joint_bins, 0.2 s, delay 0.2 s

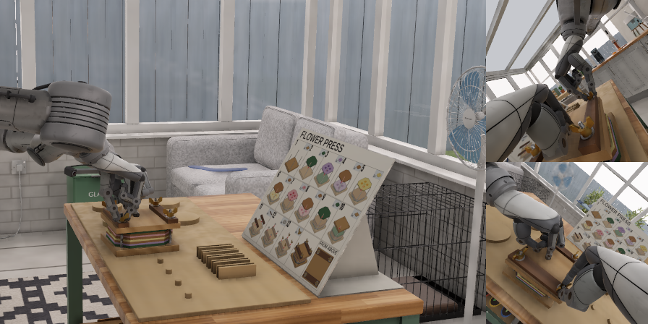R joints 78 43 -91 123 37 -78 100, 591 -50 100, 0 0 -100, 99 11 0, 1, tips 16 37 133, 17 61 135, 7 48 68, -11 47 60. L joints 40 47 -49 107 90 -24 -30, 637 22 85, 22 -54 -81, -29 76 -58, 0, tips 23 -48 87, 20 -49 133, 6 -47 81, -10 -43 72. Torso joints 734. Base. Camera 274 -1629 526, 34 92 -19, 94 -34 3

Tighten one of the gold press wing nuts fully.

124 120 135 126 132 101 161 0 128 128 128 128 128 128 128 128 128 128 128 128 128 128 128 128 128 128 128 0 128 128 128 128 128 128 128 128 128 128 128 128 128 128 128 128
